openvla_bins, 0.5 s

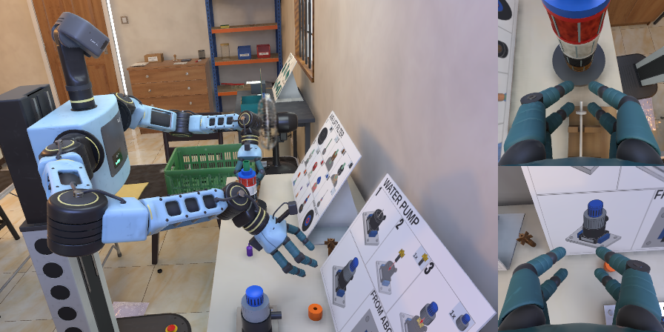R 127 210 875, 75 61 24, -5 42 -91, 41, tips 19 -29 131, 19 29 131, -19 29 131, -19 -29 131. L 3 60 1320, 0 98 -17, -99 2 12, 19, tips 18 18 131, 19 -18 131, -19 -18 131, -19 18 131. Base. Camera 1451, -7 -91 -40

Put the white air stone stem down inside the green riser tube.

138 167 102 130 147 140 96 128 128 128 128 128 128 128 128 128 128 128 128 128 128 128 128 128 128 45 128 128 128 128 128 128 128 128 128 128 128 128 128 128 128
